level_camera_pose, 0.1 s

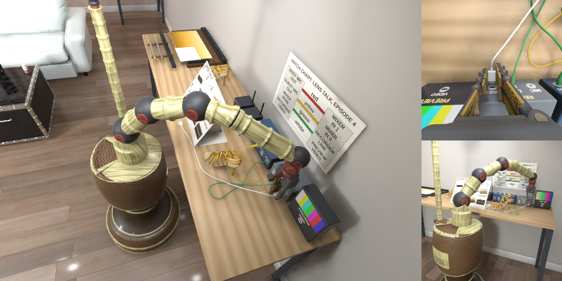R 377 940 521, 0 100 0, -30 0 95, 20. Base. Camera 1854, 6 75 66, 100 -8 0
R594735380500600500470500595020 B500500500

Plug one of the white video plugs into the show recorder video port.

R595735381500600500470500595000
